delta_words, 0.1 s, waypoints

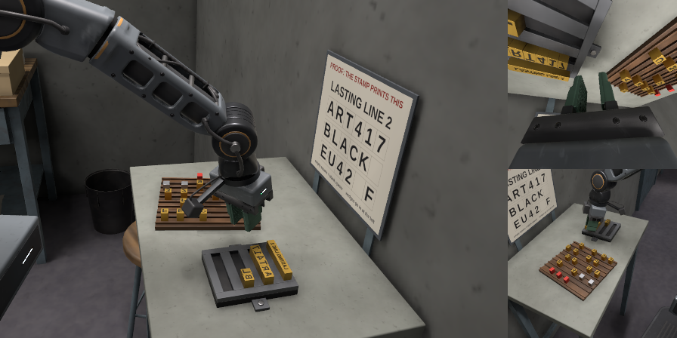R 20 436 662, 16 97 20, -79 0 61, 23. Camera 1369, 4 45 89, 100 -8 0

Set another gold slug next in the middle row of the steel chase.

R left 3 up 1 away 30 cw 18 tipright 2
